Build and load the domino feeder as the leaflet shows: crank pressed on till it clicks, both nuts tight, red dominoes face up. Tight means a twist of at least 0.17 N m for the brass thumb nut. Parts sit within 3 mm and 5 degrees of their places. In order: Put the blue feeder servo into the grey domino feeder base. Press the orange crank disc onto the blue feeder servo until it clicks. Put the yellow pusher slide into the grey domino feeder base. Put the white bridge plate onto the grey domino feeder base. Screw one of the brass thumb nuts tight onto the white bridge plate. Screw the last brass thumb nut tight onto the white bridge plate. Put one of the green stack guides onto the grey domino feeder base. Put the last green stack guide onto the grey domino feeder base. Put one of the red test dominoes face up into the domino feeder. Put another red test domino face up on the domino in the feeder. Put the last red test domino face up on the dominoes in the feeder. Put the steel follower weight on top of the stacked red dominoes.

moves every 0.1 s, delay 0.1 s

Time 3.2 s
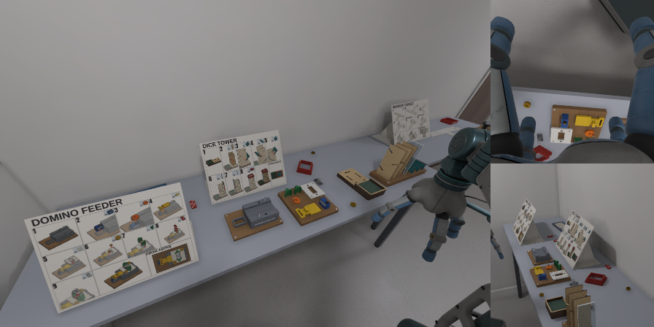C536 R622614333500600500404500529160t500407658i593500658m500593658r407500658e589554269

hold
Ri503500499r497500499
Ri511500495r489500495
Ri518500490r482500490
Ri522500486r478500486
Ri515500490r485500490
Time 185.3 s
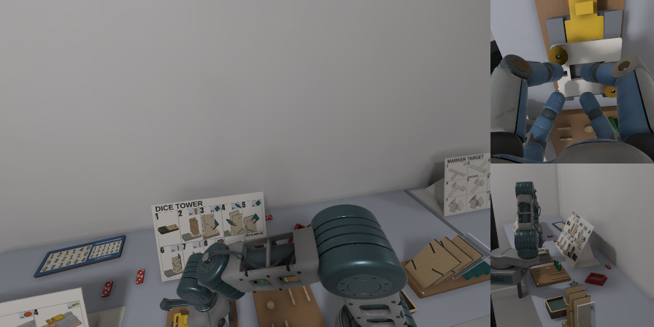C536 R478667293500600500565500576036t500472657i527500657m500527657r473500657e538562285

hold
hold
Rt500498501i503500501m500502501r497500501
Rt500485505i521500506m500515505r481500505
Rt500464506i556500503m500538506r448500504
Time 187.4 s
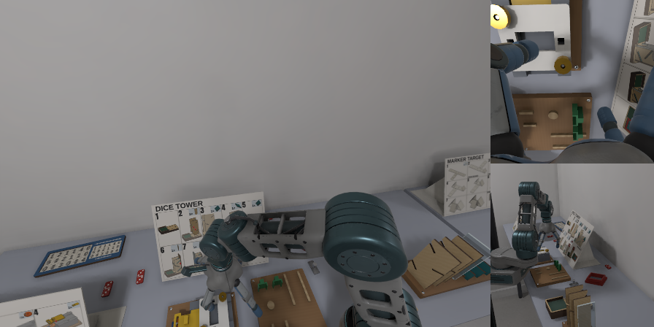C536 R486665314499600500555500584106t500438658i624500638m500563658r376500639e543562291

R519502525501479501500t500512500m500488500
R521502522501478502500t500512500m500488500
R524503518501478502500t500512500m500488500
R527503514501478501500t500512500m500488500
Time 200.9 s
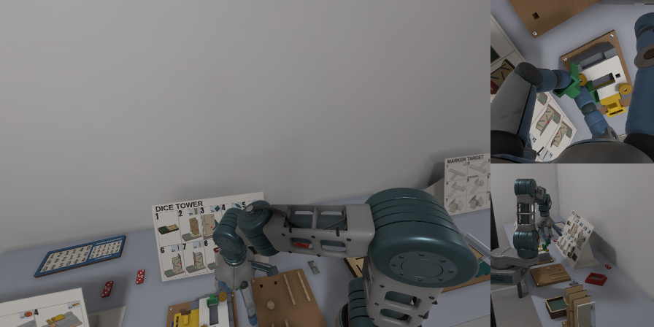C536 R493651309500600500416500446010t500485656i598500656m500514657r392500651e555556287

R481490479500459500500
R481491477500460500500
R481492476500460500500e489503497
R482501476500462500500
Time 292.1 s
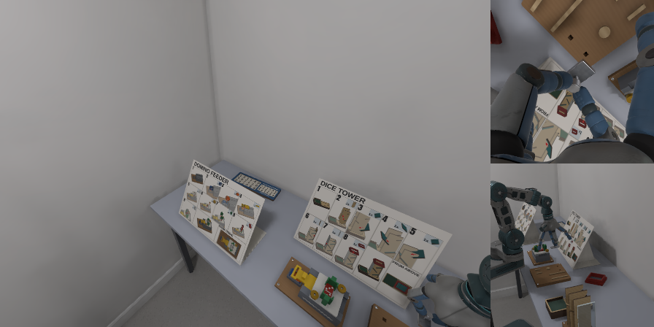C536 R614645291511599512421501561008t500487656i598500655m500514656r403500656e582555220

R446502527e516498516
R447504527500500501500e513497525
R447507526
R447510526
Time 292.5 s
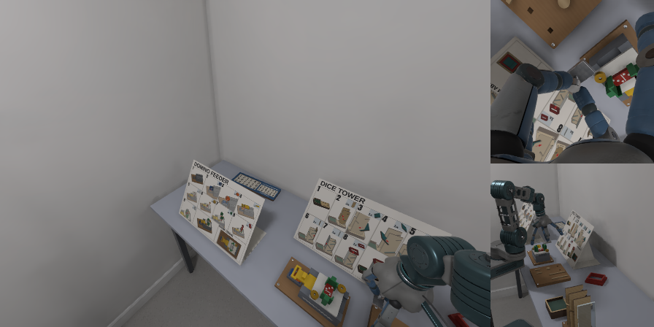C536 R592646302511599512422501562008t500487656i598500655m500514656r403500656e589554226

R451516524
R456522520
R470524513500500501500
R484522507
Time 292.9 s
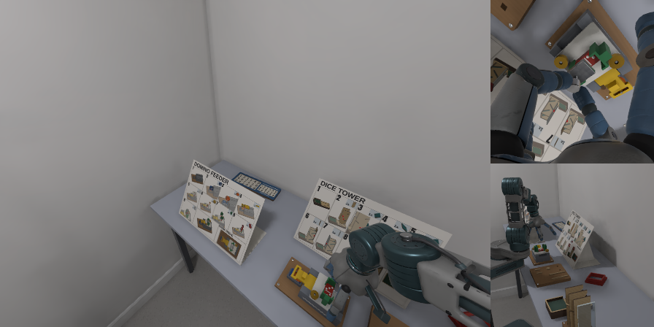C536 R572654311511599512422501562008t500487656i598500655m500514656r403500656e589554244

R494514502
hold
hold
hold
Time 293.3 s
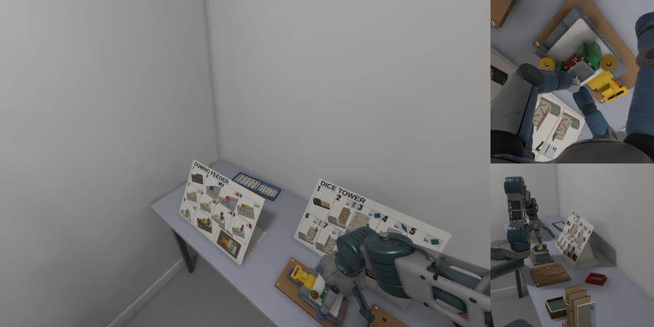C536 R569659312510599512422501563008t500487656i598500655m500514656r403500656e587554250

R500500500
Rt500512494i499500500m500479487
R501501500
hold
R501502500
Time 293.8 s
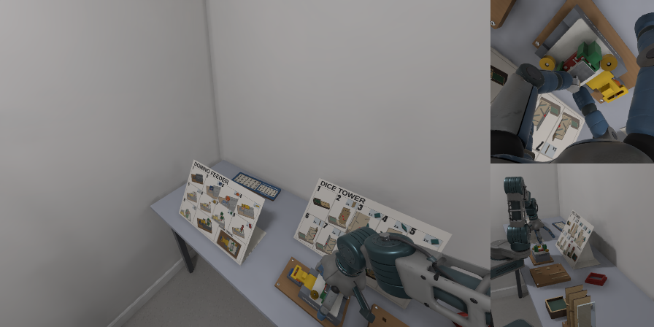C536 R569659312510599512422500562008t500487656i598500656m500514656r403500656e587554250

R500502500
R500502500
R499503500
R500503500
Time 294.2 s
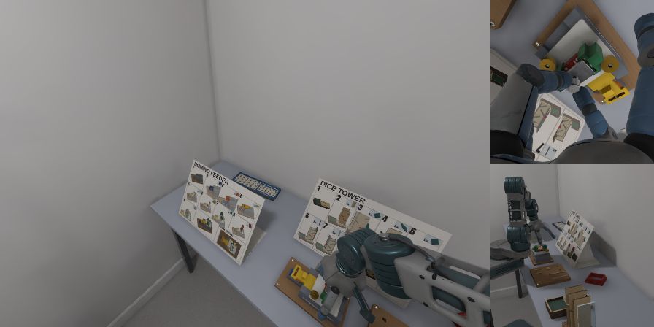C536 R570660312510599512422500563008t500487656i597500656m500514656r403500656e587554251

R500504500
R500505500
R500506500
R500505500
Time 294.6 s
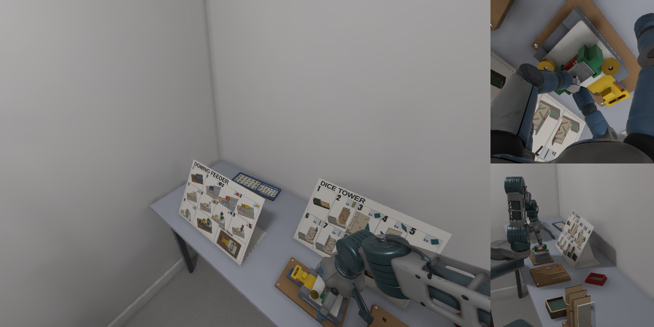C536 R569662312510599512422500562008t500487656i597500656m500514656r403500656e586554252

R500505500
R500505500
R500506500
R500505500
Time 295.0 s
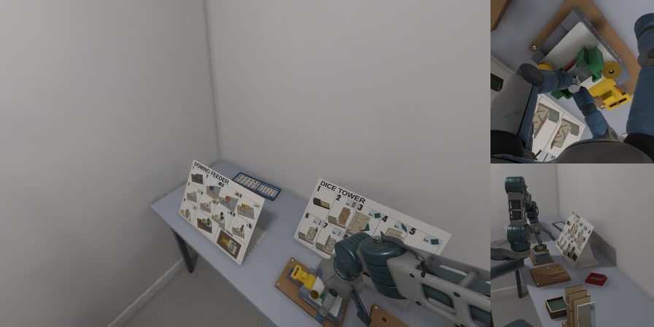C536 R569664312510599512422500562008t500487656i597500656m500514656r403500656e585554253

R500505500
R500504500
R500504500
R500503500
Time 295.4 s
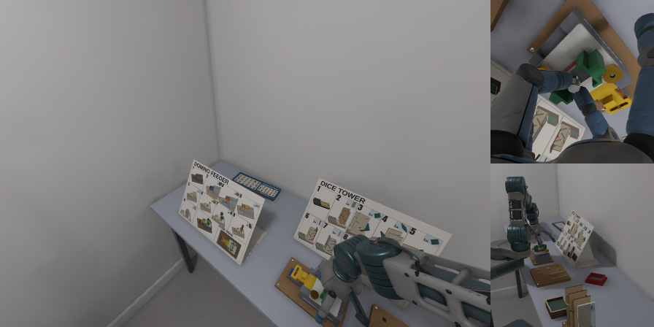C536 R569666312510599512422500563008t500487656i597500656m500514656r403500656e585555255

hold
R500501500
hold
hold
R500500500
hold
hold
hold
R500500500
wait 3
R500501500t500509495m500484491
Rt500503498m500495497
R500501500t500499500m500501500
Rt500497500m500503500
R500498500t500495500m500505500
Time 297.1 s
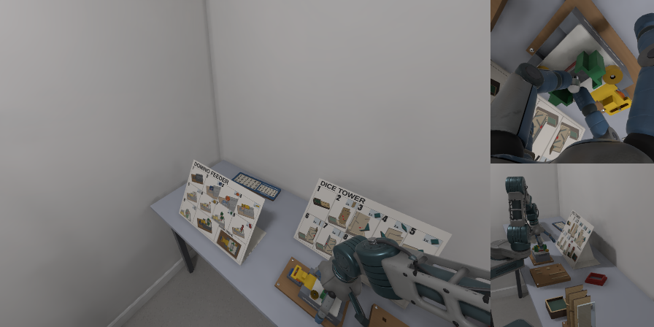C536 R569667312510599512422500563010t500486656i597500656m500515657r403500656e584555256

R500493500t500483500i512500494m500518500r487500493
R500488500t500477501i518500490m500523501r485500492
R500484500i515500491m500518501r485500491
R500481500i514500490r486500490
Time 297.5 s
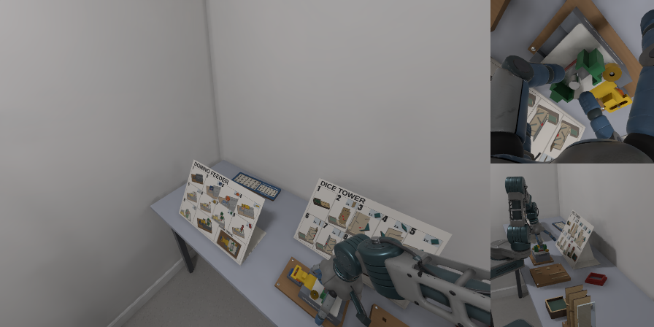C536 R569665312510599512422500562041t500470657i607500651m500530657r394500651e585554254

R500479500i511500491r488500490
R500473501498500502500i509500493r491500492
R500466501495500504500r494500495
R501464501493500505500r497500498
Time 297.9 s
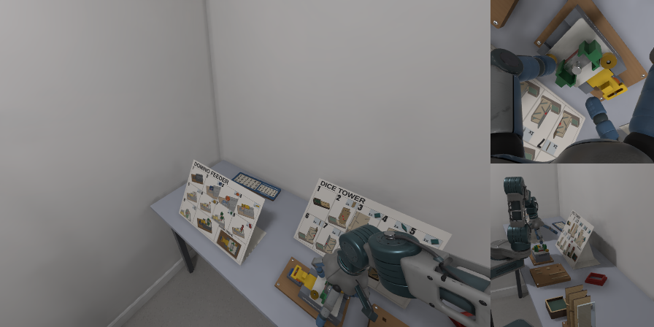C536 R569655312509599511422500562059t500461657i621500640m500539658r379500640e588554248

R501466501492500506500i501500499
R501472501494501505500
R501480501496501503500
R500489501
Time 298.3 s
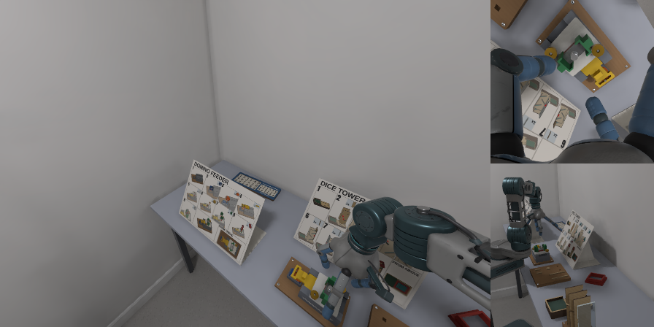C536 R570640312501600502422500563060t500461657i624500638m500539658r376500638e590554245

hold
R500500500
hold
hold
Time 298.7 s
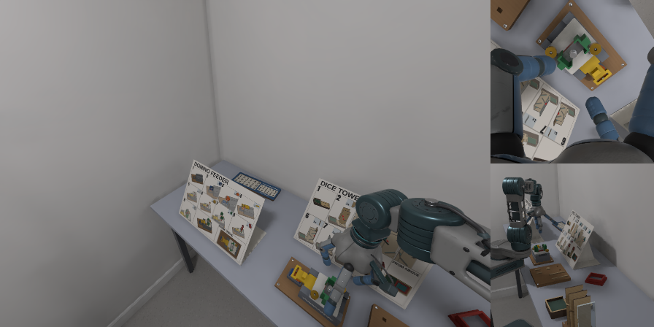C536 R569638313500600500422500563060t500461657i624500638m500539658r376500638e590554246

hold
hold
hold
hold
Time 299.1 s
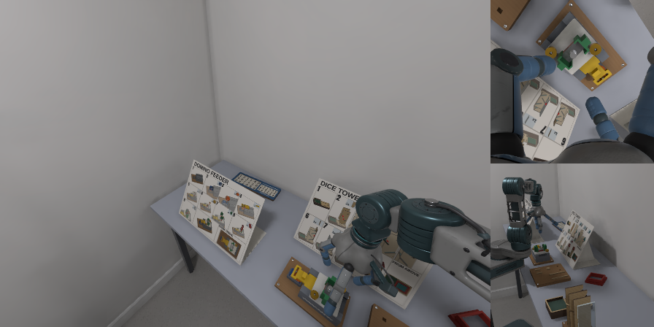C536 R570638312500600500422500563060t500461657i624500638m500539658r376500638e590554246

hold
hold
hold
hold
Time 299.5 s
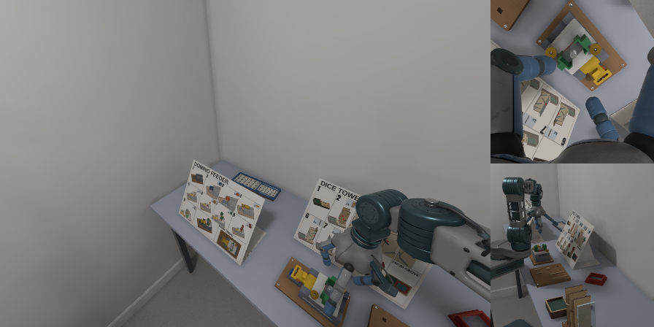C536 R570638312500600500422500563060t500461657i624500638m500539658r376500638e590554246

done
